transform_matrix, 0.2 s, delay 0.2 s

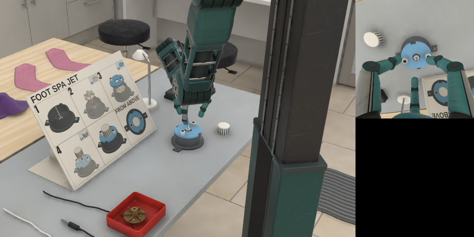R 54 -422 101, 1 -1 -100, 99 12 0, 62, tips 0 -41 153, 33 19 152, -33 19 153. Base. Camera 307 983 899, -13 -86 -50, -99 14 2
matrix: -0.122 0.993 0.005 0.054 0.993 0.122 -0.006 -0.422 -0.006 0.004 -1.000 0.101; gripper: 0.062; thumb: 0.000 -0.041 0.153; index: 0.033 0.019 0.152; middle: -0.033 0.019 0.153
base: 0.000 0.000 0.000

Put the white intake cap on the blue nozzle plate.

matrix: -0.388 0.922 0.005 0.053 0.922 0.388 -0.010 -0.427 -0.011 0.001 -1.000 0.102; gripper: 0.052; thumb: 0.000 -0.036 0.152; index: 0.031 0.017 0.152; middle: -0.031 0.017 0.153
